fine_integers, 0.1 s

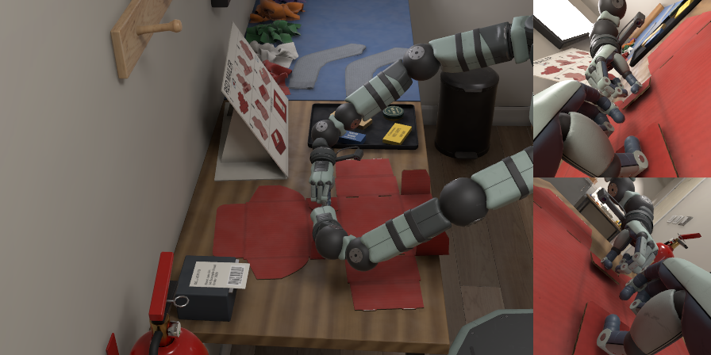R 589 -29 21, 0 48 -88, 17 86 47, 11, tips 14 22 91, 15 56 91, 5 36 63, -8 34 55. L 588 53 21, 0 -48 -87, -16 86 -48, 11, tips 15 -23 91, 14 -56 91, 5 -37 63, -9 -34 55. Base. Camera 634 1405 1105, 5 -82 -57, -100 -3 -5
58859,-2949,2124,-2598,-29879,-7655,1117,1391,2242,9104,1465,5589,9134,513,3649,6252,-844,3423,5535,58765,5315,2134,2406,-29928,7728,1082,1460,-2261,9068,1443,-5552,9143,536,-3654,6256,-852,-3392,5546,0,0,0

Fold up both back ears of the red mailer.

58992,-4741,4590,-2619,-30124,-6825,1210,1453,2147,9179,1454,5566,9137,477,3653,6277,-842,3406,5517,58835,7097,4570,2442,-30118,6887,1193,1367,-2184,9058,1404,-5581,9131,533,-3653,6216,-801,-3389,5549,41,0,-1
